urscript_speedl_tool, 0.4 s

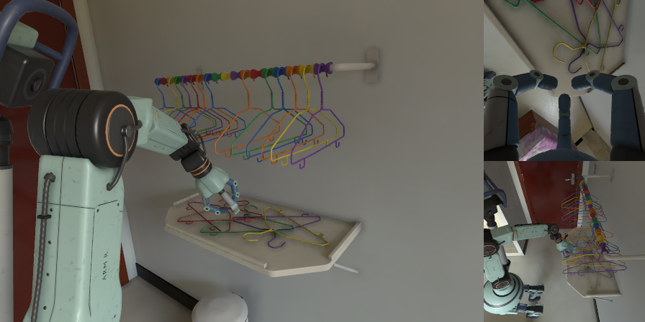R -52 359 782, 44 87 24, 90 -43 -11, 22, tips 0 -19 133, 17 10 133, -17 10 132. Base. Camera 490, -2 27 96, 100 7 0

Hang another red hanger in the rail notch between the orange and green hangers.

speedl(in_tool([0.198, -0.031, 0.151, 0.09, 0.25, -0.76]), a=5)
rq_move(214)
set_thumb([0.000, 0.000, 0.000])
set_index([0.000, 0.000, 0.000])
set_middle([0.000, 0.000, 0.000])
set_base([0.000, 0.000, 0.000])
